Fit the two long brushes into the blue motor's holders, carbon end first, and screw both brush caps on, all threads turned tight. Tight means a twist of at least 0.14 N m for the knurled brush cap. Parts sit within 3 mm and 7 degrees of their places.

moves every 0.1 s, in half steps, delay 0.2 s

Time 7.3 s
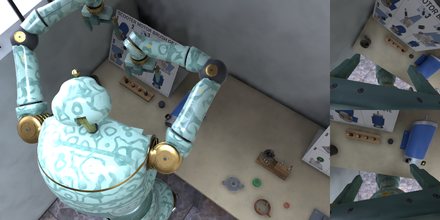C563 R462761419500600501597500475106e525706385 L420743464500600500597500476110e362701422

R562542528505510497500
R573550532507508495500
R581554533507508495500
R583554534507510497500
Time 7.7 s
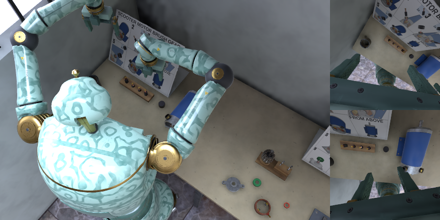C563 R471768423502600504595499469056e531710383 L420743464500600500597500476110e362701422

R584554532507510497500
R586554532507510495500
R585556534505508495500
R583556534505508497500
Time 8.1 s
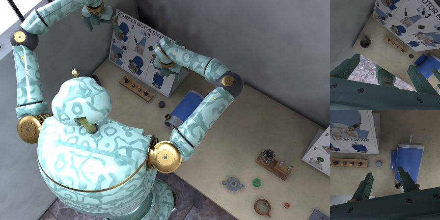C563 R491782431505600508593498462056e540716378 L420743464500600500597500476110e362701422

R583554534507510497500
R585554536509510498500
R583556538507510495500
R580558539507510495500
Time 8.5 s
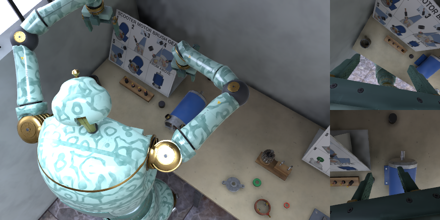C563 R507792437508599511590498457056e545724375 L420743464500600500597500476110e362701422

R578558541507508497500
R578558543509508498500
R574560548509510498500
R566562553509510498500
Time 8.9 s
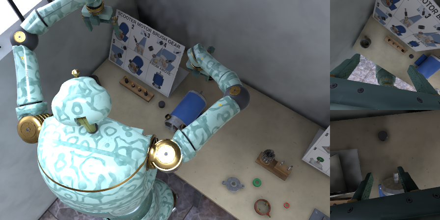C563 R524805445511598514587497451056e547731374 L420743464500600500597500476110e362701422

R553562556509510498500
R535556555509508496500
R517546554509508498500
R502536545507508497500
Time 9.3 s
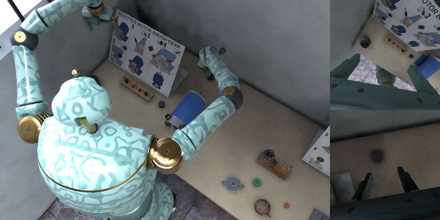C563 R539818456514597518583499444056e544741379 L420743464500600500597500476110e362701422

R492526533507506497500
R490514519
hold
hold
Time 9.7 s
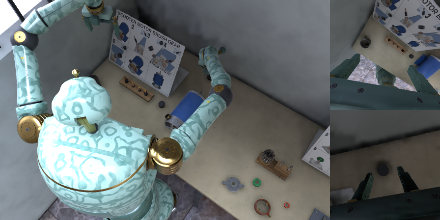C563 R541827465517596521580499440056e536749385 L420743464500600500597500476110e362701422

hold
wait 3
R500496500
hold
hold
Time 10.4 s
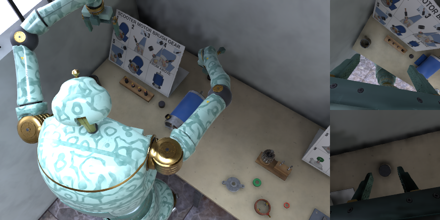C563 R541827466517596522580500440056e536749386 L420743464500600500597500476110e362701422

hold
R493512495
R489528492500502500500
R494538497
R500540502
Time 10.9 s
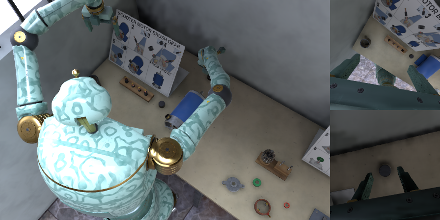C563 R540828466517596522580500440056e536750386 L420743464500600500597500476110e362701422

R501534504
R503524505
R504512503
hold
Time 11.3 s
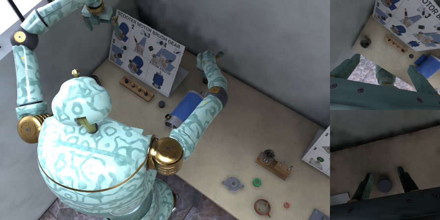C563 R540836466517596522579500439056e533755387 L420743464500600500597500476110e362701422

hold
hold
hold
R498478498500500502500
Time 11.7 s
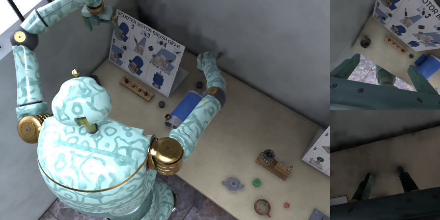C563 R540838466517596522579500439056e531756388 L420743464500600500597500476110e362701422

R495458495495500503500
R475454479490500508500
R457466459484500511500
R452478453481500513500
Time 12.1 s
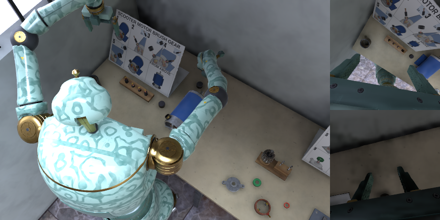C563 R540833466516596521579500439056e533754387 L420743464500600500597500476110e362701422

R453488457479500514500
R460494464479500516500
R470496474481500515500
R484498487488500510500
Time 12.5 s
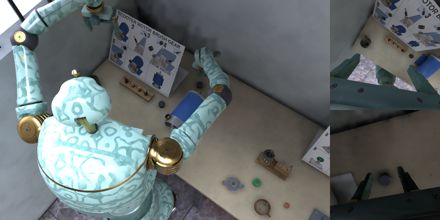C563 R531828458507599509579500439056e536749386 L420743464500600500597500476110e362701422

hold
hold
R500498498
hold
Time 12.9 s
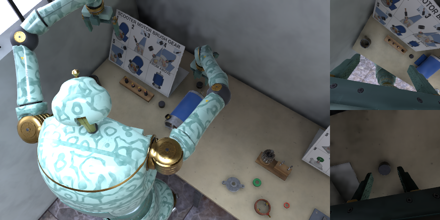C563 R526828455499600500579501439056e535749387 L420743464500600500597500476110e362701422

R500500498
R494512497500500498500
R491526496
R492534497
R496536497
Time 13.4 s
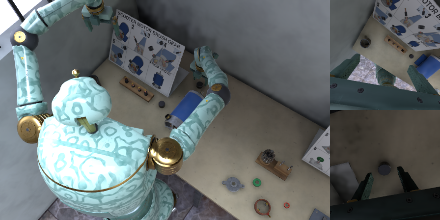C563 R526829454500600500579500439056e535749387 L420743464500600500597500476110e362701422

R498530498
R498522498
R500510500
hold
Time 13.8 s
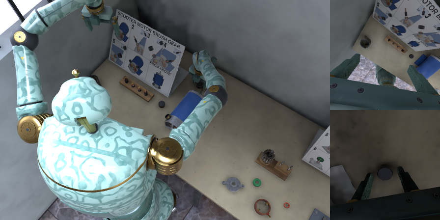C563 R525837454500600500579500439056e533754387 L420743464500600500597500476110e362701422

hold
hold
R500500498500500500460
R500500498500500500460
R500500498500500500460
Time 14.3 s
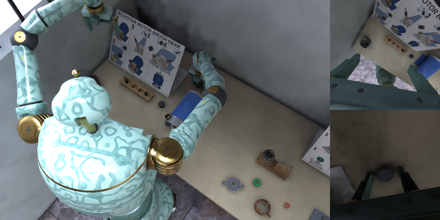C563 R525838454500600500579500439056e532755388 L420743464500600500597500476110e362701422

R500498500500500500490
R498488500500500500490
R498468498500500500490
R496446491
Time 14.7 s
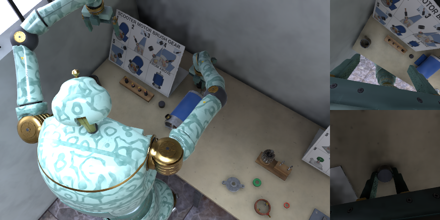C563 R525838454500600500579500439033e532755388 L420743464500600500597500476110e362701422

R491430482
R481420470
R475412459
R470408452
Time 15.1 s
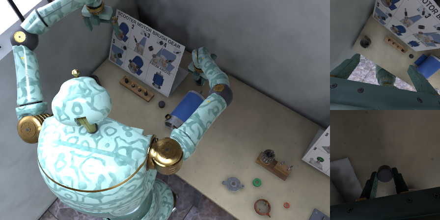C563 R524826452501600501579500439033e536748385 L420743464500600499597500476110e362701422

R467410447
R465416445
R469422449
R473432456
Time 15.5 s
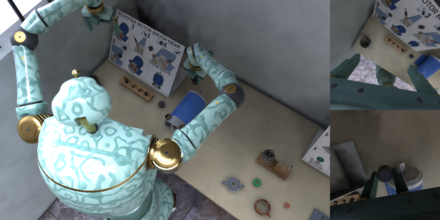C563 R517807442500600501579500439033e544735378 L420743464500600499597500476110e362701422

R478440463
R484458475
R492480488
hold
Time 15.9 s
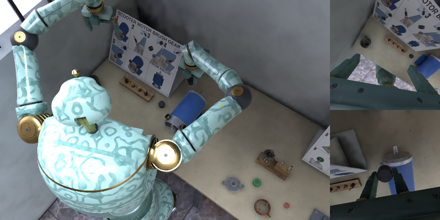C563 R512794433500600501579500439033e548727372 L420743464500600499597500476110e362701422

hold
hold
B499498498
B497492491
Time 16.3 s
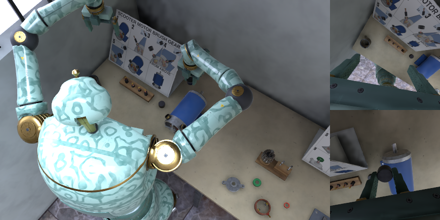C563 R511793432500600500579500439033e548726372 L420743464500600500597500476110e362701422

B495484481
B492475472
B488468463
B485462456
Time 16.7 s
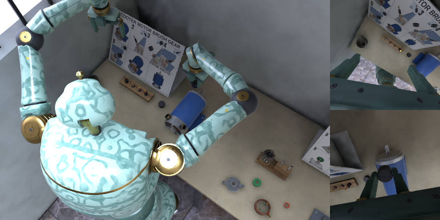C563 R516793428501600500578499437033e553726366 L426744463500600499596500473110e368701422

B484458450
B482454447
B482453446
B482454447
